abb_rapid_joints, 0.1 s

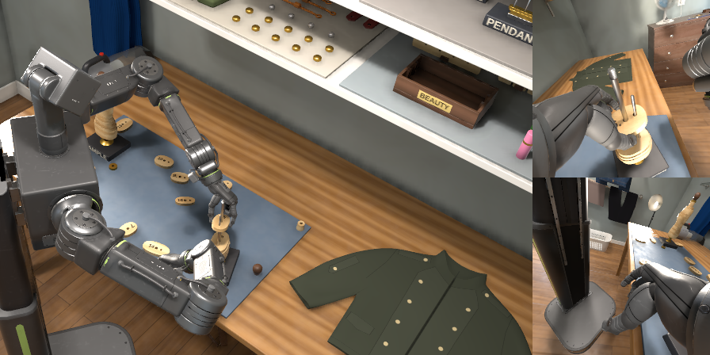R joints 74 47 -114 112 115 -53 -54, 273 -115 109, -41 -13 -90, -30 95 0, 43, tips 12 1 104, 13 77 105, 6 37 62, -8 34 55, -18 33 50. L joints 88 33 -111 106 66 -25 62, 473 -32 210, -25 -40 -88, -83 56 -2, 28, tips 12 -12 104, 12 -66 105, 5 -38 53, -9 -36 47, -18 -35 42. Torso joints 801. Base. Camera 17 -1170 1596, 32 64 -70, 93 -35 11
T_ROB_R: MoveAbsJ [74.2,47.4,-113.6,112.4,115.1,-52.7,-53.6], vmax, fine, tool0;
T_ROB_R: g_MoveTo 43.2;
T_ROB_R: Set_thumb [12.3,1.1,104.3];
T_ROB_R: Set_index [12.8,76.9,105.3];
T_ROB_R: Set_middle [5.5,36.9,61.8];
T_ROB_R: Set_ring [-8.0,34.0,55.3];
T_ROB_R: Set_little [-18.0,33.1,50.2];
T_ROB_L: MoveAbsJ [88.3,33.4,-110.5,106.5,66.0,-24.9,62.1], vmax, fine, tool0;
T_ROB_L: g_MoveTo 27.8;
T_ROB_L: Set_thumb [12.1,-11.7,104.4];
T_ROB_L: Set_index [12.1,-66.4,105.2];
T_ROB_L: Set_middle [5.2,-37.9,52.7];
T_ROB_L: Set_ring [-8.6,-36.4,46.8];
T_ROB_L: Set_little [-18.5,-35.3,42.4];
Set_torso [800.8];
Set_base [0.0,0.0,0.0];

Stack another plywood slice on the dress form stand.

T_ROB_R: MoveAbsJ [74.2,47.4,-113.5,112.5,115.1,-52.7,-53.6], vmax, fine, tool0;
T_ROB_R: g_MoveTo 43.0;
T_ROB_R: Set_thumb [12.1,1.1,104.3];
T_ROB_R: Set_middle [5.5,37.0,61.6];
T_ROB_R: Set_little [-17.9,33.2,49.5];
T_ROB_L: MoveAbsJ [82.9,32.1,-111.4,102.9,59.4,-22.1,64.0], vmax, fine, tool0;
T_ROB_L: g_MoveTo 12.7;
T_ROB_L: Set_thumb [12.0,-29.7,101.4];
T_ROB_L: Set_index [14.2,-48.4,102.2];
T_ROB_L: Set_ring [-9.1,-35.9,46.4];
T_ROB_L: Set_little [-18.0,-34.5,43.0];
Set_base [0.0,0.3,0.0];
